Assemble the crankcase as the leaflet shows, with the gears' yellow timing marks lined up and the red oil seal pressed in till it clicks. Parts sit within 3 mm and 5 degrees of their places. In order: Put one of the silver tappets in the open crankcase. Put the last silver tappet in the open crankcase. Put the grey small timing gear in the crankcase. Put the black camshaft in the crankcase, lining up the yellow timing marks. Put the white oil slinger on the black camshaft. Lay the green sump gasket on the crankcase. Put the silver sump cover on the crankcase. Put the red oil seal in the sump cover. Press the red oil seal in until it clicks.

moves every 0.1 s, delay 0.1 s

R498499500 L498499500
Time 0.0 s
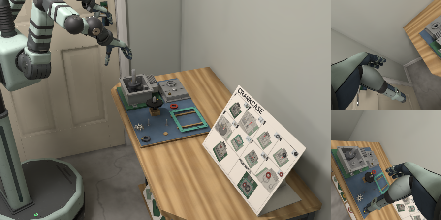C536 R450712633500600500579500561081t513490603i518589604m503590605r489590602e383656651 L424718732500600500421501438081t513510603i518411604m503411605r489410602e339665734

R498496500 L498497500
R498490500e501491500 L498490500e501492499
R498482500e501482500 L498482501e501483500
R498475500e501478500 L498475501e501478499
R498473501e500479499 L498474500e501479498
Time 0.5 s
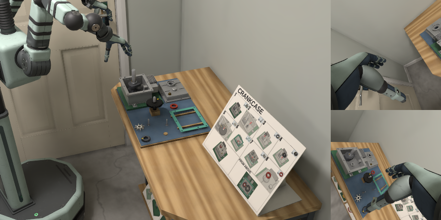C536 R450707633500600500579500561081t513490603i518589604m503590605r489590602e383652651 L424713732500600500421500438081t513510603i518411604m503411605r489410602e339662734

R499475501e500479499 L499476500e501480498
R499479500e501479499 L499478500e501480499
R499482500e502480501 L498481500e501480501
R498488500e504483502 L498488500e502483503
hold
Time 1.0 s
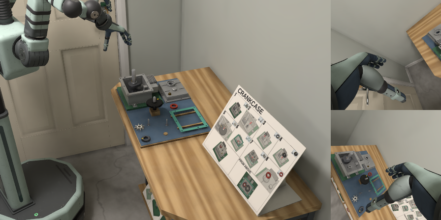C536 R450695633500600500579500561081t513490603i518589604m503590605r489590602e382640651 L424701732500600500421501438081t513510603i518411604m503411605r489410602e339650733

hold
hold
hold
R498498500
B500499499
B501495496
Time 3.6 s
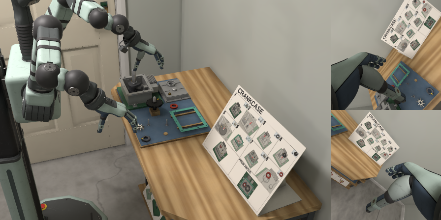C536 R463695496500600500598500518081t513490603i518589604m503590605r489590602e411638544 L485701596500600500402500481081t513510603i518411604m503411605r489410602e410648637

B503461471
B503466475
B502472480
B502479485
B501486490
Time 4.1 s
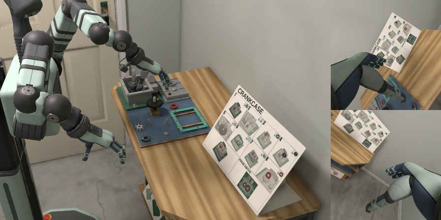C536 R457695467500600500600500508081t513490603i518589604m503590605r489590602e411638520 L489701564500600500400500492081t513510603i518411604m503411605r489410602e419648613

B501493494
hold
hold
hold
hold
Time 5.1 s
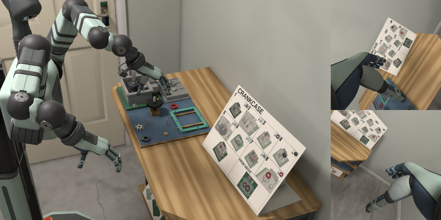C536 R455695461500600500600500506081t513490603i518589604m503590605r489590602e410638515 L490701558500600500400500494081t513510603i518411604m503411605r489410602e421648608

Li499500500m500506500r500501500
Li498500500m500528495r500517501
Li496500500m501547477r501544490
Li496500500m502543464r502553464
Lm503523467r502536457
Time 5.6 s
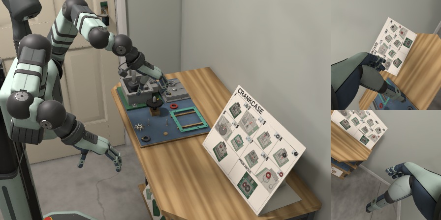C536 R455695462500600500600500506081t513490603i518589604m503590605r489590602e410638515 L490701558500600500400500494072t513510603i516411604m502440599r490431602e421648608

Lr501512466
Lm500502493
Lm500501495r500500494
L498501502t500499501i500502501
L498506507499498500500t500495501i500505501
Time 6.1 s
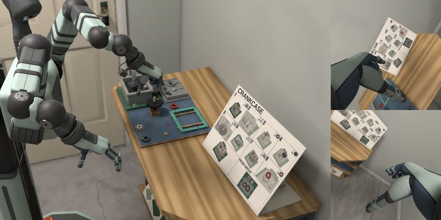C536 R455695462500600500600500506081t513490603i518589604m503590605r489590602e410638515 L490701558500600500400500494060t513511603i513412604m505464565r491466556e421648608

L497512514499496500500t500492501i500508501
L496521522498494500500t500489501i500510500
L495529529496491499500t500490501i500510500
L494535535495487499500t500493499i500510500
L493537538495485499500t500494499i500510500
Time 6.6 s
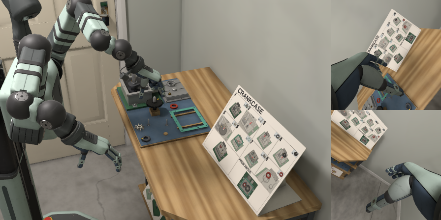C536 R455695462500600500600500506081t513490603i518589604m503590605r489590602e410638515 L489710566501600497401501485042t513499606i513425605m505464562r491467555e424648616

L493538538495484498500t500493499i500511500
L493539539495483498500t500491500i500511500
L493539539494482498500t500490500i500511500
L493539539494481497500t500489500i500505500
L493539539494480497500t500490500i500504500
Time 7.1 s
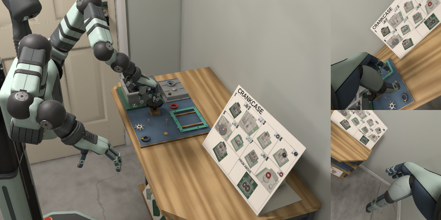C536 R455695462500600500600500506081t513490603i518589604m503590605r489590602e410638515 L486731586507599488410501456022t513488605i513441606m505464562r491467555e431652629

L493539538495480496500t500498500i500506499e511510503
L492539538495480496500t501486496i502518494m500500498r500499498e512511500
L492539538495481495500t500498500i499500500m500499500r500499500
L493539538496482495500t500497499i500499500
L493539538496482495500t499503501i499490502r500500501
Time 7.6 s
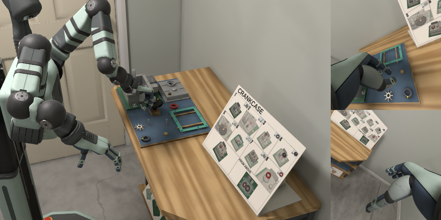C536 R455695462500600500600500506081t513490603i518589604m503590605r489590602e410638515 L483752606520597483432501427002t513474603i514454603m505464561r491466554e438658633

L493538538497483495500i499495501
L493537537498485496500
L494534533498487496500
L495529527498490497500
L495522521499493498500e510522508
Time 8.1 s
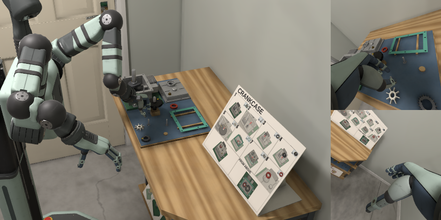C536 R456695462500600500600500506081t513490603i518589604m503590605r489590602e410638515 L481772625532593485456501410010t513477604i513445605m505463562r491466555e448672634

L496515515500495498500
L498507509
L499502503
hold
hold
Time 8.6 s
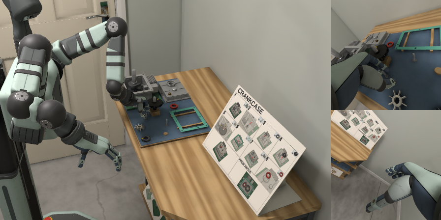C536 R455695462500600500600500506081t513490603i518589604m503590605r489590602e410638515 L479780632536592487463501407010t513477604i512445605m505463562r491466555e451679636

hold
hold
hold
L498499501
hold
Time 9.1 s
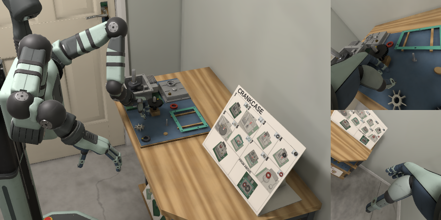C536 R455695462500600500600500506081t513490603i518589604m503590605r489590602e410638515 L479780632536593487463501407010t513477604i512445605m505463562r491466555e451679636

hold
hold
L499491501
L498481501
L494473500501503503500
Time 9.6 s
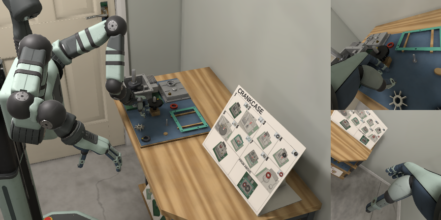C536 R456695462500600500600500506081t513490603i518589604m503590605r489590602e410638515 L479777632536592487463501407010t513477604i512445605m505463562r491466555e451678636

L489469498503507507500
L483462497506512513500
L479457496509517517500
L479458496510518516500e466467513
L482463496510515514500e471474508
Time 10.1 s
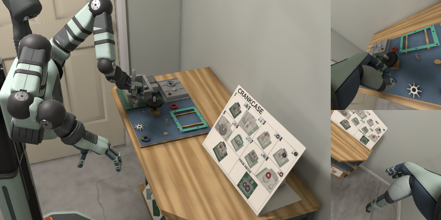C536 R455695462500600500600500506081t513490603i518589604m503590605r489590602e410638515 L471758631514599492444501417010t513477604i512445605m505463562r491466555e437660643

L487472497507510510500
L491482498504506506500
L495491500
L498497501
L499499501501500500500
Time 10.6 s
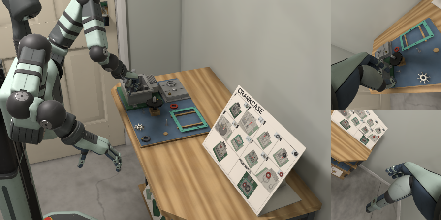C536 R455695462500600500600500506081t513490603i518589604m503590605r489590602e410638515 L466747630501600500434500425010t513477604i512445605m505463562r491466555e426651645

hold
L499500500500500500500
hold
hold
L500504504500494500500t500499500e503500492
L501509508500486500500e507500484
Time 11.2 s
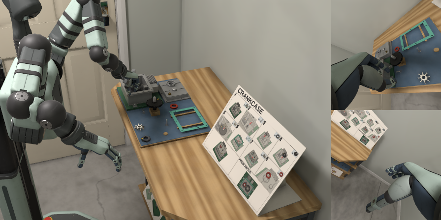C536 R455695462500600500600500506081t513490603i518589604m503590605r489590602e410638515 L466747629501600501434501425010t513477604i512445605m505463562r491466555e426651644

R499500500 L503513510500478500500e514506481
L504516511500472500500
L504518512500466500500e521515482
L503517513500464499500e519514481
L503516512500463499500
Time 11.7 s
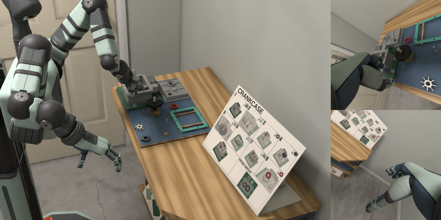C536 R456695462500600500600500506081t513490603i518589604m503590605r489590602e411638514 L468755634500600500471500404009t513476604i512445605m505463562r491466555e434655635

L503515512500463500500
L503515511500463500500e518521496
L503515511500463500500e516520495
L503515510500463500500
L503514510500464500500
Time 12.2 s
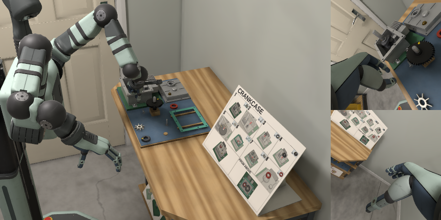C536 R455695462500600500600500506081t513490603i518589604m503590605r489590602e411638515 L470763640500600500539500408009t513476604i512445605m505463562r491466555e443665632

L502515511500463500500e514524509
L502515512500463499500e511522509
L503515511500463499500
L503515511500463500500
L503516512500463500500
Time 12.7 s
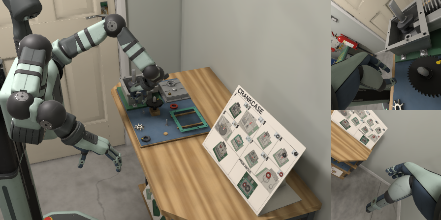C536 R455695462500600500600500506081t513490603i518589604m503590605r489590602e410638514 L472771645501600500589499454009t513476604i512445605m505463562r491466555e450677637

L504517512500465500500
L504518512500467499500
L503517512500471499500
L504516511499478500500t503508502
L505517510499485500500t504513504
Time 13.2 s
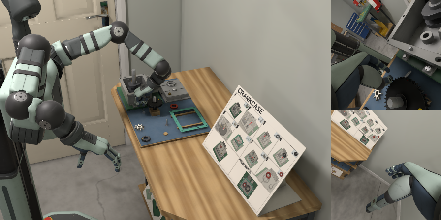C536 R455695461500600500600500506081t513490603i518589604m503590605r489590602e410638514 L473779651501600501599499516000t509465601i512445605m505463562r491466555e452690650

L505517507500492501500t505518505
Lt507524507
L503516506t508528507
Lt510531507
Lt511534506
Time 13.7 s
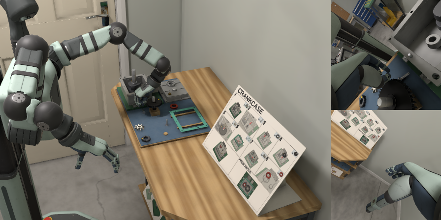C536 R454695461500600501600500506081t513490603i518589604m503590605r489590602e411638515 L474779652502600501595498531000t509460600i512445605m505463562r491466555e451693654

Lt512536505
L504516506t512538504
Lt511539503
Lt510538502
Lt507538501
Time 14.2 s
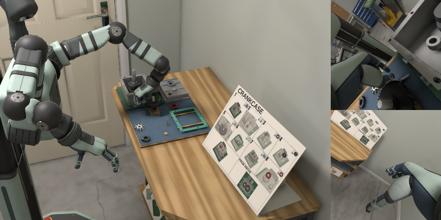C536 R454695461500600501600500506081t513490603i518589604m503590605r489590602e411638515 L473779652502600501595497531000t516467603i512445605m505463562r491466555e451693654

L505514505t506538500
L501504504499501501500t504537500e498494501
L496495502498500500500t503535500e492485509
L496495500496499499500t497524498
L498496499495497497500t493514499
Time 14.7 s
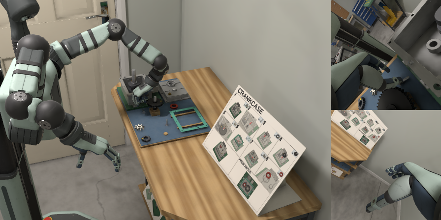C536 R455695462500600500600500506081t513490603i518589604m503590605r489590602e411639515 L472779653503600501594497533022t525488605i512445605m505463562r491466555e448689658

L499499500494496495500t492507499
L500501501494496494500t491503500
L502503502494496494500t492499500
L502505503494496494500t493496500
L502506503494495494500t494494500
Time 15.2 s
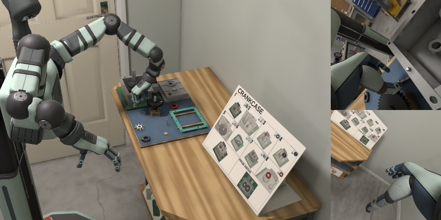C536 R455694462500600500600500506081t513490603i518589604m503590605r489590602e410638514 L472779654511599492591493542025t518492605i512445605m505463562r491466555e442690669

L501506502494495495500t494493500
L501505502494496495500t495493500
L500504502495496495500t497493500
Lt501493500
L499500500t502495500
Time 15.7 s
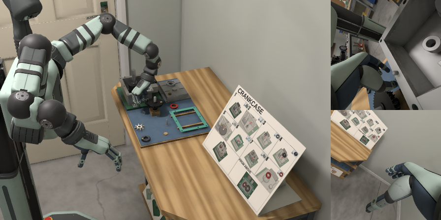C536 R456695462500600500600500506081t513490603i518589604m503590605r489590602e410638514 L473782656521596484585490551015t510481605i512445605m505463562r491466555e435693679

hold
hold
hold
hold
L500505499499500500500t501498500i501502500
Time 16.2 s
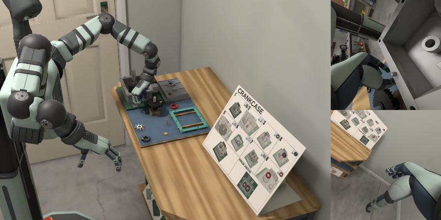C536 R455695462500600500600500506081t513490603i518589604m503590605r489590602e410638514 L473782656522596484585489552010t512477605i512445605m505463562r491466555e434693679

L501511499t501493498i501507498m500501499r500500499
L501514499499500501500t500498500i500502500m500501500r500501500
L501514498t500501500i499499500
L501511498m500500501r500500501
L501508498
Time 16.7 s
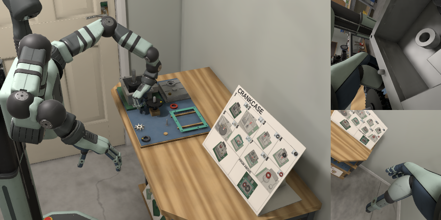C536 R455695462500600500600500506081t513490603i518589604m503590605r489590602e410638514 L474787655521596482585491552005t513474604i513448605m506464562r491467555e437697678

hold
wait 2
Li500499501
Lt500499500
L499501500t500495500i500503500
Li500505500
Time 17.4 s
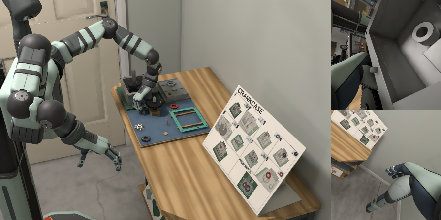C536 R455695462500600500600500506081t513490603i518589604m503590605r489590602e410638514 L474789655521596482585491552007t513475604i513447605m506464563r491466556e437698677

Lt500496500
Lt500496500i501505500
Lt500496500i501507500
Lt500496500i501507499
Lt500496500i501508499
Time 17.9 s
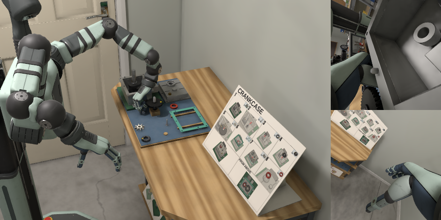C536 R455695462500600500600500506081t513490603i518589604m503590605r489590602e410638514 L474789655521596482585491552000t513469604i513450607m506464563r491466556e437698677

Lt500499499
Lt500497499i501507498m500500498r500500498
Lm500500497
Lr500500497
Lt501496499m500500498
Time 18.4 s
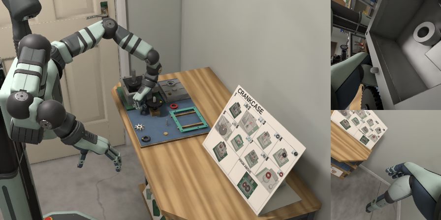C536 R455695462500600500600500506081t513490603i518589604m503590605r489590602e410638514 L474789654521596482585491552000t512468604i513453606m506464561r491466554e438698677

L499501501500501500500
L496499498500504500500
L492497494500506500500
L488497491500510499500
L485498489500513499500
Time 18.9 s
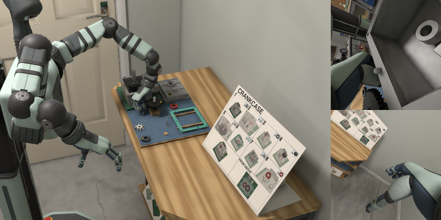C536 R456695462500600500600500506081t513490603i518589604m503590605r489590602e410638514 L472789653520596480588491546000t513468605i514456606m506464559r491466552e438697677

L486499489500514500500m500500499r500499499
L489499490500515501500i501503499
L494500492500517501500
L498500495501518501500
L500501496501519501500i500503499
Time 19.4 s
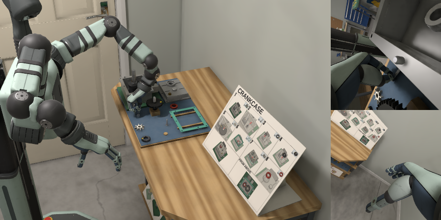C536 R455695462500600500600500506081t513490603i518589604m503590605r489590602e410638515 L467788648513596476598491519000t514467604i515458605m506464558r491465552e441694672

L501501496500520501500
L500502495500520502500i500503499
L500502495501519502500
L500502495501519501500
L500503495500520501500
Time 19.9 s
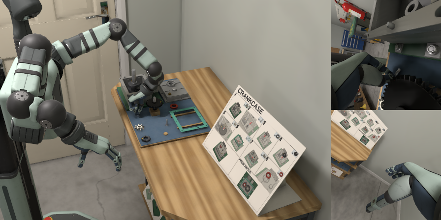C536 R455695462500600500600500506081t513490603i518589604m503590605r489590602e410638515 L468788647502597475599494484000t516467604i514457605m506464558r491465552e448691659

L500503494500520502500t497498499
L500503494500520502500
L500503494500520501500
L500503494500520501500
L500503494500519501500
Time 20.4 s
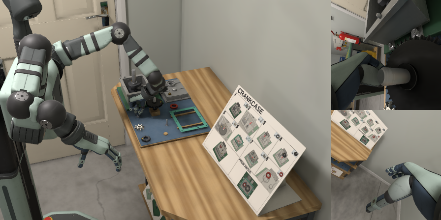C536 R455695462500600500600500506081t513490603i518589604m503590605r489590602e410638515 L468788645491597477586496450000t515466604i514457605m506464558r491465552e453689645

L500502495500519501500
L500502495500520502500
L500502496501520502500
L500502495501519501500
L500502495500519501500
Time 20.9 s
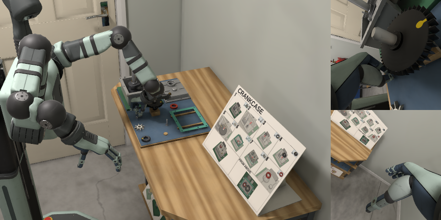C536 R455695462500600500600500506081t513490603i518589604m503590605r489590602e410638514 L469788643482597484563499423000t514465603i514457605m506464558r491465552e455687634

L500503496500516501500
L500505497500513500500
L499505497
L499504498499503500500
hold
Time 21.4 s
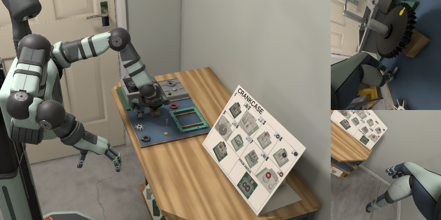C536 R455695462500600500600500506081t513490603i518589604m503590605r489590602e410638514 L469789642478597489545500411000t515464603i514456606m506464558r491465552e455686627

hold
L498500499500499499500
L498496500501498498500t498503501i500501499m500500501r500501501
L499497500502497496500t498507501i499495500m500500503r500501503
L499498500502496495500t499509501i499490500m500500504r500501504
